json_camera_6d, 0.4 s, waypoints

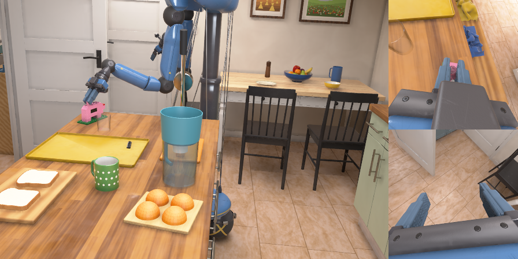R -272 -542 2845, -40 42 82, 63 -52 57, 94. L -519 -140 1892, -36 83 -43, -90 -18 40, 14. Base. Camera 599, 5 -95 -32
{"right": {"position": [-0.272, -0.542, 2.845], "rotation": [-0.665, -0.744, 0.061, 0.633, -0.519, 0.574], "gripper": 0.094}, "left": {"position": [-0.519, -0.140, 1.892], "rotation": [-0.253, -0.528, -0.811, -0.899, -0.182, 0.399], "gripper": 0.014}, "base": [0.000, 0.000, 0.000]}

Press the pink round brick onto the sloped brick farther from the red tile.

{"right": {"position": [-0.272, -0.542, 2.845], "rotation": [-0.665, -0.744, 0.061, 0.633, -0.519, 0.574], "gripper": 0.094}, "left": {"position": [-0.520, -0.133, 1.895], "rotation": [-0.259, -0.525, -0.811, -0.899, -0.175, 0.401], "gripper": 0.000}, "base": [0.000, 0.000, 0.000]}
